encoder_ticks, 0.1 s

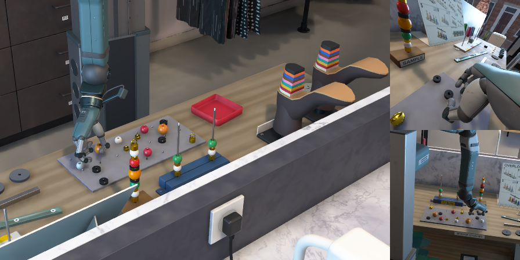R joints 38 91 88 -41 35, 493 -302 29, 36 16 -92, 41 -91 0, 19, tips 17 23 107, 17 70 108, 6 43 74. Torso joints 936. Base. Camera 1838 -828 1048, -72 44 -54, 50 86 4
2484,3082,3049,1576,2449,19,17,23,107,17,70,108,6,43,74,936,0,0,2048

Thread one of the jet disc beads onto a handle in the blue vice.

2479,3127,2974,1607,2448,19,17,23,107,17,71,108,6,44,75,936,0,0,2048
